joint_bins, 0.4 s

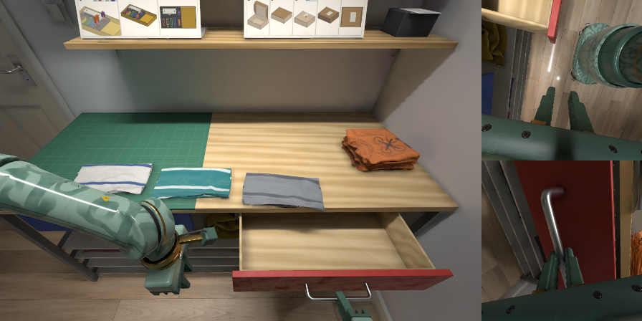R joints 24 52 -102 100 -33 -85 64, 309 -284 681, 88 -1 -48, 48 1 88, 12. L joints 97 38 -119 134 89 -73 30, 309 122 876, -1 -13 -99, -100 0 1, 22. Torso joints 328. Base. Head 0 43. Camera 154 -1 1369, 73 0 -68, 0 -100 0

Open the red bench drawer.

123 129 128 129 125 124 130 0 128 128 128 128 128 128 128 52 128 128 128 128 128 128
